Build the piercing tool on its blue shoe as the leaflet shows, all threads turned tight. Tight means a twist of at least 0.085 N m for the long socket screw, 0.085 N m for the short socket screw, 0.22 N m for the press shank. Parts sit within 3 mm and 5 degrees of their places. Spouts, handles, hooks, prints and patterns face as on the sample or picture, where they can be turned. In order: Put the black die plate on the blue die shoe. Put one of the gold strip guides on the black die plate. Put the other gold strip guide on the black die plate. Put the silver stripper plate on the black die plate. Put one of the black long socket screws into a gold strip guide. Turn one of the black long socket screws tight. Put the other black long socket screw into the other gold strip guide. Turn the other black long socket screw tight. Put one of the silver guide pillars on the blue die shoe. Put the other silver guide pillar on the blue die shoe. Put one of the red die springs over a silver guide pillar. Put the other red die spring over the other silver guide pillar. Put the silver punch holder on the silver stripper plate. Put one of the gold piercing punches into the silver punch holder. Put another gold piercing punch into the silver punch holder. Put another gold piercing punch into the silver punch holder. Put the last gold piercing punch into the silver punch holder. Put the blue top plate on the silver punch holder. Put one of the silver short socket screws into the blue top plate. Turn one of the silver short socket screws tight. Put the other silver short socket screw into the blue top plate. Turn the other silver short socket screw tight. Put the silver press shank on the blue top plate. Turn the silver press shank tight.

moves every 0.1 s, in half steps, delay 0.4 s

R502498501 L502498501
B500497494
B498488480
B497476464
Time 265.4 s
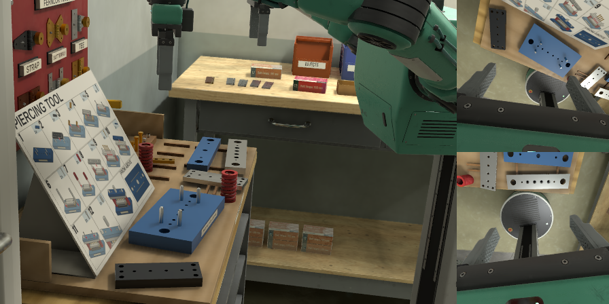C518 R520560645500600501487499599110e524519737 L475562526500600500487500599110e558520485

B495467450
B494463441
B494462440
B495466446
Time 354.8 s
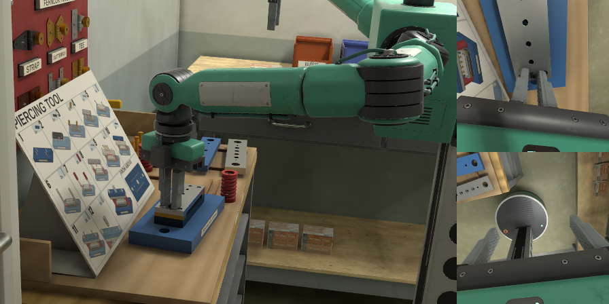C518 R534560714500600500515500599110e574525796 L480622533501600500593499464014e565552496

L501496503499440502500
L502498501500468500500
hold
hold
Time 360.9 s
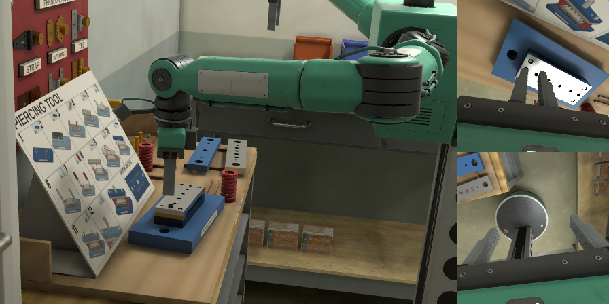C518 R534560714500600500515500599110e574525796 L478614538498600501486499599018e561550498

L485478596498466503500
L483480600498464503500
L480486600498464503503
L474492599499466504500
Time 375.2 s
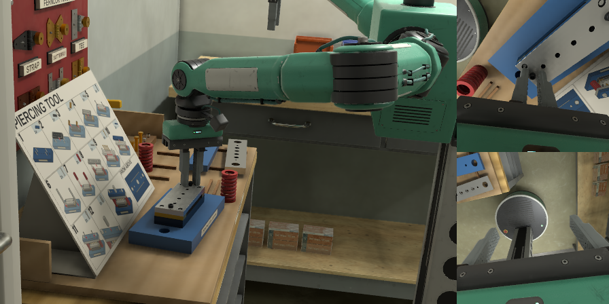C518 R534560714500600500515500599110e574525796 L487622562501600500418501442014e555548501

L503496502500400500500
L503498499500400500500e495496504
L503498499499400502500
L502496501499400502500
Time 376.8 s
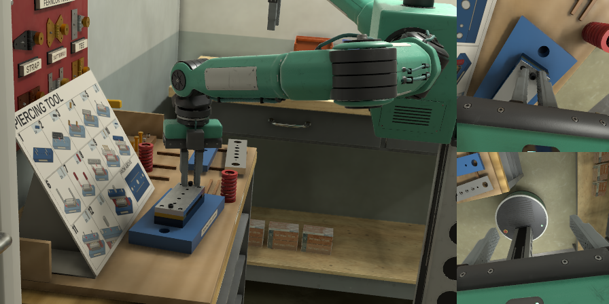C518 R534560714500600500515500599110e574525796 L488622562501600500597499524014e555547501

L503496499499522502500
L503496499500540500500
L502496501500558500500
L502496501500580500500e497496501
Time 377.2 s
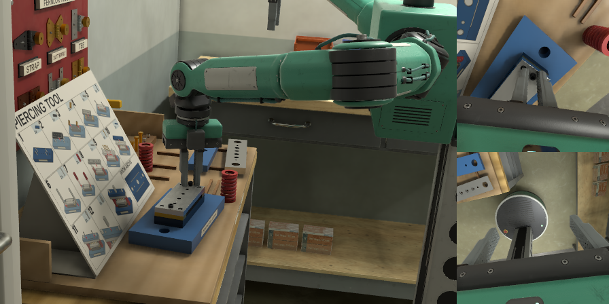C518 R534560714500600500515500599110e574525796 L487622562501600500598499522010e555547501

L502496501502594501500
L502496501502600501500
L502496501500602500500e496496502
L502496501500602500500
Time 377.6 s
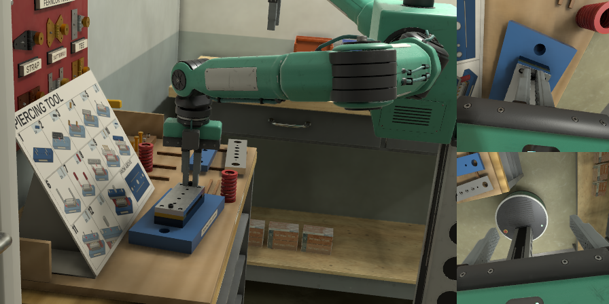C518 R534560714500600500515500599110e574525796 L488622562501600500598499478008e555548501

L502496501502602501500
L502496501503602499500e495496504
L502496501501602498500
L502496501502602501500
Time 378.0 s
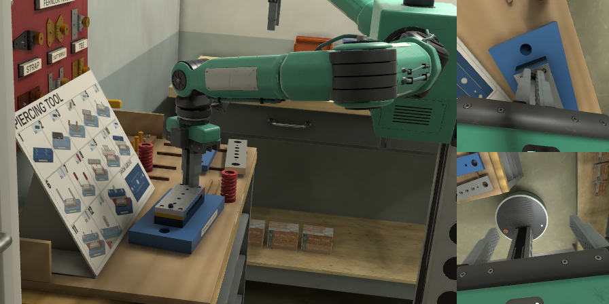C518 R534560714500600500515500599110e574525796 L488622562501600500555499416008e555548501

L502496501502602501500
L502496501502602501500e495496504
L502496501502602501500
L501496503502602501500
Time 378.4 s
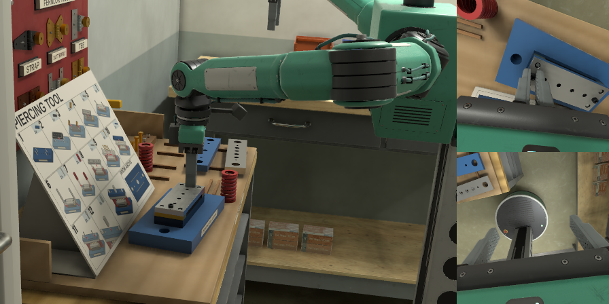C518 R534560714500600500515500599110e574525796 L488622562501600500480500402008e555548501

L501496503502602501500
L501496503502602501500
L502496501503602499500e495496504
L503496502501602498500
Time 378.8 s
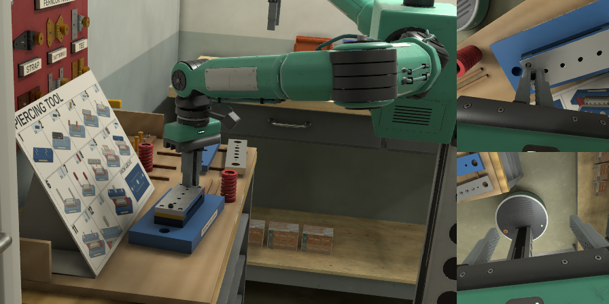C518 R534560714500600500515500599110e574525796 L488622562501600500417501444008e555548501

L503496502500602500500
L503496502502602501500
L503496502502602501500e495498504
L503496502500602500500
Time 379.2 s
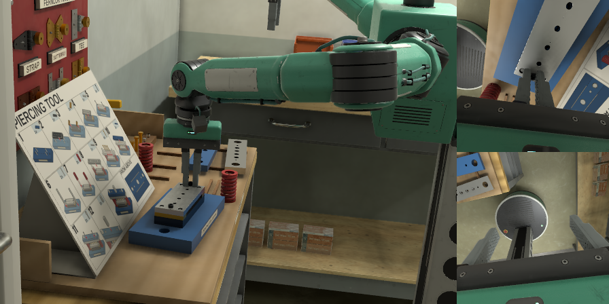C518 R534560714500600500515500599110e574525796 L488622562501600500402501519008e555548501

L503496502500602500500
L503496502501602498500e497500501
L503496502501600498500
L503496502500582500500
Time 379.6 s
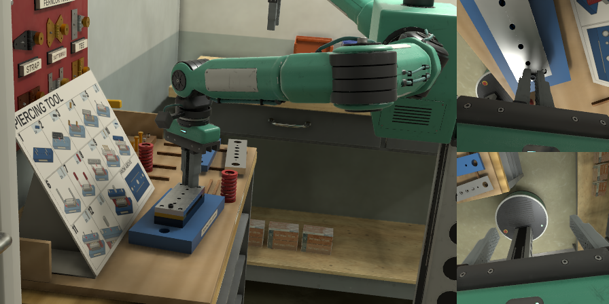C518 R534560714500600500515500599110e574525796 L487622562501600500444501583008e555548501

L503496502502558501510e495496504
L503496502500526500506
L503496502500500500500
L503500499500482500500
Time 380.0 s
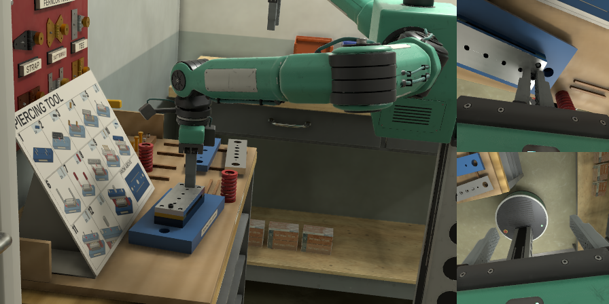C518 R534560714500600500515500599110e574525796 L487622562501600500513500599008e555549501

L501500498500472500500
L502498501500458500500
L502496501500440500500
L502496501500422500500
